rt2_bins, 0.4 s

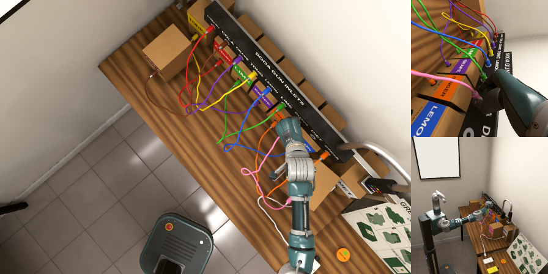R 822 -134 282, 57 -30 -76, 47 88 0, 4, tips 15 32 125, 16 58 126, 6 45 63, -10 43 56, -22 42 51. Base. Camera 569 88 1338, 8 3 -100, 43 -90 1

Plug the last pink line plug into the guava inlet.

0 133 126 126 128 128 128 255 128 128 128 128 128 128 128 128 128 128 128 128 128 128 128 128 128 128
